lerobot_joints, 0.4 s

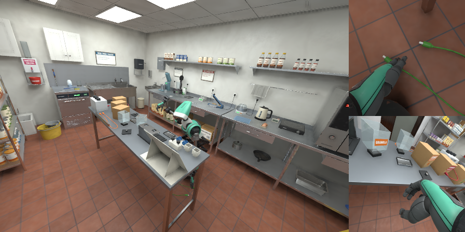R joints 126 71 -36 116 -88 116 -126, 468 -300 994, 3 14 -99, 98 -18 0, 31, tips 15 24 124, 24 70 125, 6 70 125, -10 40 66, -21 39 60. L joints 27 21 -97 22 -67 -18 -74, 182 313 66, 49 -46 -74, 29 -72 63, 29, tips 56 -104 74, 27 -143 97, 4 -153 102, -18 -143 99, -40 -123 85. Torso joints 16. Base. Camera 1037 1429 1679, -40 -83 -38, -91 39 9
{"right_j1.pos": 126.3, "right_j2.pos": 71.3, "right_j3.pos": -36.2, "right_j4.pos": 115.9, "right_j5.pos": -87.8, "right_j6.pos": 115.7, "right_j7.pos": -126.2, "right_grip.pos": 32, "right_thumb_x.pos": 14.6, "right_thumb_y.pos": 23.7, "right_thumb_z.pos": 124.4, "right_index_x.pos": 23.9, "right_index_y.pos": 69.9, "right_index_z.pos": 125.3, "right_middle_x.pos": 6.1, "right_middle_y.pos": 69.9, "right_middle_z.pos": 125.4, "right_ring_x.pos": -9.6, "right_ring_y.pos": 40.5, "right_ring_z.pos": 65.7, "right_little_x.pos": -21.3, "right_little_y.pos": 38.9, "right_little_z.pos": 59.7, "left_j1.pos": 27.0, "left_j2.pos": 20.6, "left_j3.pos": -97.5, "left_j4.pos": 21.9, "left_j5.pos": -67.1, "left_j6.pos": -18.1, "left_j7.pos": -73.5, "left_grip.pos": 30, "left_thumb_x.pos": 55.6, "left_thumb_y.pos": -104.1, "left_thumb_z.pos": 74.2, "left_index_x.pos": 27.3, "left_index_y.pos": -142.9, "left_index_z.pos": 97.3, "left_middle_x.pos": 4.1, "left_middle_y.pos": -153.2, "left_middle_z.pos": 102.2, "left_ring_x.pos": -17.6, "left_ring_y.pos": -142.7, "left_ring_z.pos": 99.1, "left_little_x.pos": -39.7, "left_little_y.pos": -123.2, "left_little_z.pos": 85.1, "t1.pos": 16.2, "forward.pos": 0.0, "left.pos": 0.0, "turn_left.pos": 0.0}

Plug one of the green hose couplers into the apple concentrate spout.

{"right_j1.pos": 126.4, "right_j2.pos": 71.1, "right_j3.pos": -36.2, "right_j4.pos": 115.8, "right_j5.pos": -87.9, "right_j6.pos": 115.8, "right_j7.pos": -126.1, "right_grip.pos": 33, "right_thumb_x.pos": 14.6, "right_thumb_y.pos": 23.7, "right_thumb_z.pos": 124.4, "right_index_x.pos": 24.0, "right_index_y.pos": 69.4, "right_index_z.pos": 125.3, "right_middle_x.pos": 6.1, "right_middle_y.pos": 70.1, "right_middle_z.pos": 125.5, "right_ring_x.pos": -9.6, "right_ring_y.pos": 40.5, "right_ring_z.pos": 65.7, "right_little_x.pos": -21.1, "right_little_y.pos": 38.9, "right_little_z.pos": 59.8, "left_j1.pos": 27.0, "left_j2.pos": 20.2, "left_j3.pos": -97.9, "left_j4.pos": 21.1, "left_j5.pos": -68.1, "left_j6.pos": -18.0, "left_j7.pos": -72.0, "left_grip.pos": 30, "left_thumb_x.pos": 55.5, "left_thumb_y.pos": -104.4, "left_thumb_z.pos": 74.2, "left_index_x.pos": 27.2, "left_index_y.pos": -143.0, "left_index_z.pos": 97.3, "left_middle_x.pos": 1.5, "left_middle_y.pos": -152.7, "left_middle_z.pos": 102.7, "left_ring_x.pos": -15.3, "left_ring_y.pos": -144.9, "left_ring_z.pos": 98.0, "left_little_x.pos": -39.6, "left_little_y.pos": -123.2, "left_little_z.pos": 85.1, "t1.pos": 16.2, "forward.pos": 10.5, "left.pos": 14.2, "turn_left.pos": 0.0}
